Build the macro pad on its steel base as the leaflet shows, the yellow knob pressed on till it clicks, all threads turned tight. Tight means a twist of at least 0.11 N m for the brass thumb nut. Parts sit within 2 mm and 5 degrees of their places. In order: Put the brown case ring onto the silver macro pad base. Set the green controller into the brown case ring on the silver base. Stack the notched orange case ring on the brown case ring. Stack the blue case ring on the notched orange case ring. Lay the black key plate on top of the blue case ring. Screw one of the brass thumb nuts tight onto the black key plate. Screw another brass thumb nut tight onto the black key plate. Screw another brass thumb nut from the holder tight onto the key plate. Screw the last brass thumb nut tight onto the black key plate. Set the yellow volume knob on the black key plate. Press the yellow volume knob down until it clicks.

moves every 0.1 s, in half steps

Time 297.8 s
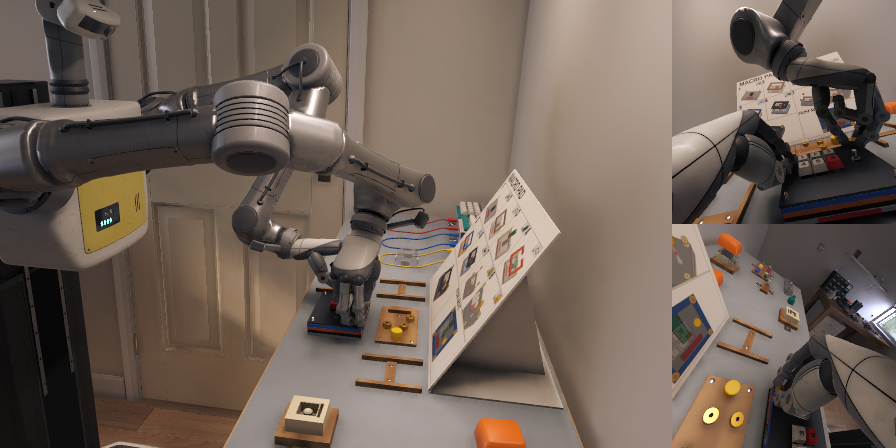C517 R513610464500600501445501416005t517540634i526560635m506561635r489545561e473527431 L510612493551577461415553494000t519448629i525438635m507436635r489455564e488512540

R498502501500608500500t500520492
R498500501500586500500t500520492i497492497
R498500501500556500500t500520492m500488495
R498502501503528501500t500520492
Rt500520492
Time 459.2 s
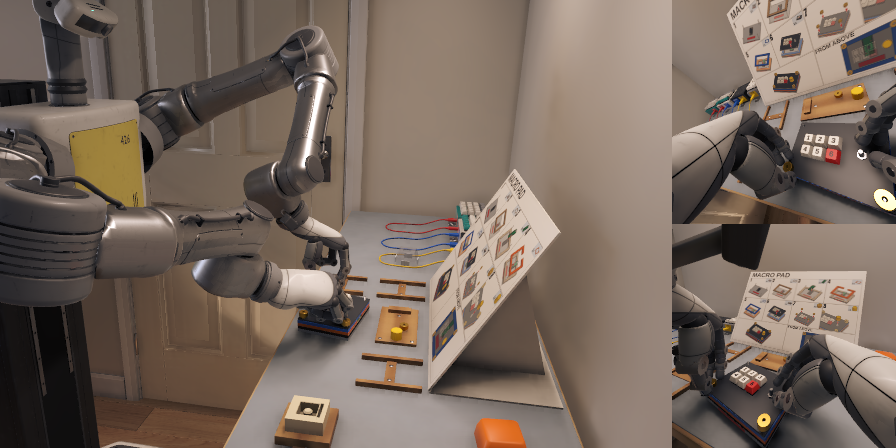C517 R500610466526580554597476490006t517540634i526561635m507562635r489544571e435543366 L498610496500600500409500458017t516466634i526433635m507433635r489456571e487504549

Lt500496499i499503499m500503499r500500499
Lt500502501i500499500m500499500r500500501
Li500500501m500501500
Lt499503501i501503501m500504501
Li500504500
Li500506500m500505500
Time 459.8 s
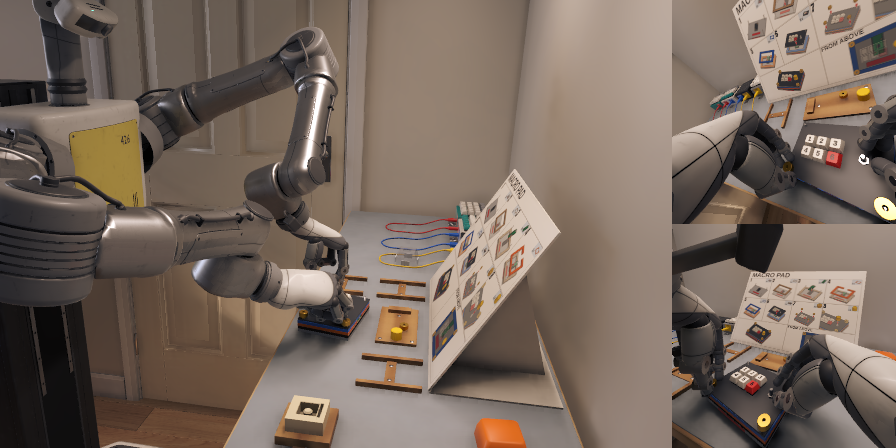C517 R500610466526580554597476490006t517540634i526561635m507562635r489544571e435543366 L498610496500600500412500453013t516467634i526437636m507437636r489456572e487504548

Li500506500m500501500
Lt500498500i500502500m500501500
Lt501491498i499503498m500504498r500500499
Lt502481494i498507496m499509495r500500497
Lt503473489i497513494m499514493
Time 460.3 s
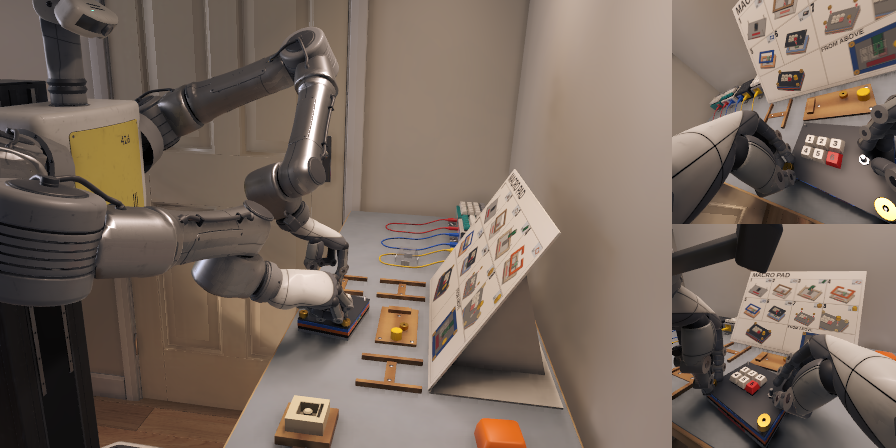C517 R500610466526580554597476490006t517540634i526561635m507562635r489544571e435543366 L499610496500600500412500453008t516463634i526440635m507439635r489456570e487504548

Lt503472488i497514494m499514493r500500497
L500500500501502502500t503473489i497514494m499514493r500500497
Rt497483503 L500500500501514502500t502473489r500500497
L501500502500526500500t502474489r500500497e496488512
L501500502500534500500t502474489i496514494r500499497
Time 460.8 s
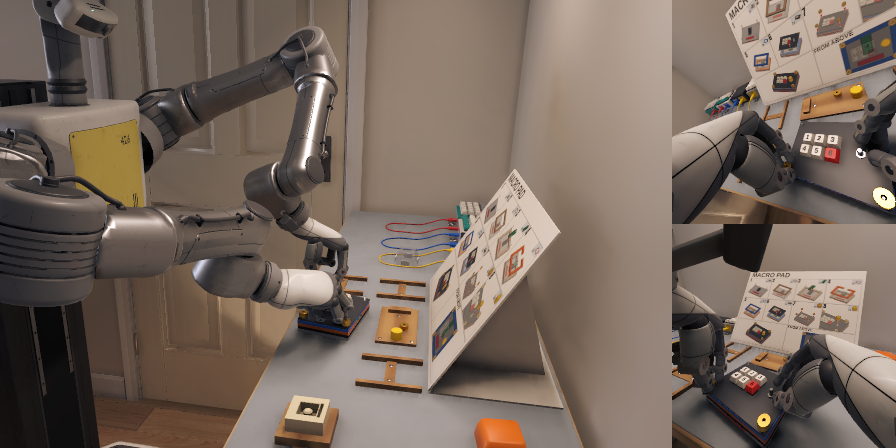C517 R500610466526580554597476490006t517540634i526561635m507562635r489544571e435543366 L498610496499600500408500461005t517462633i526441635m506441635r489456565e486503549

L501500502500536500500t502474489r500499497
L501500502500536500500t502474489r500499497
L501500502500536500500t502474489
Rm499506503 L501500502500536500500t502474489r500499498
L501500502498536501500t501474489i496515494
